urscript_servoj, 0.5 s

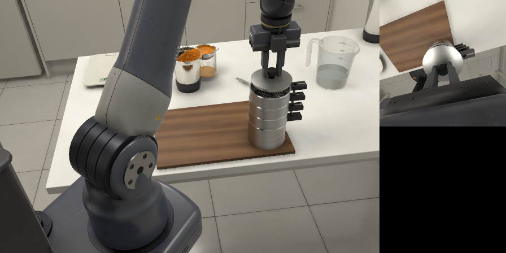R joints 7 40 75 0 64 -45, 559 -66 235, 0 -1 -100, 61 -79 0, 24. Torso joints 539. Base. Camera -249 -374 769, 63 45 -64, 54 -84 -6
servoj([0.1289, 0.7043, 1.3149, -0.0066, 1.1242, -0.7870])
rq_move(199)
set_torso([0.539])
set_base([0.000, 0.000, 0.0000])

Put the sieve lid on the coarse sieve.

servoj([0.1273, 0.7098, 1.3212, -0.0070, 1.1127, -0.7851])
rq_move(255)
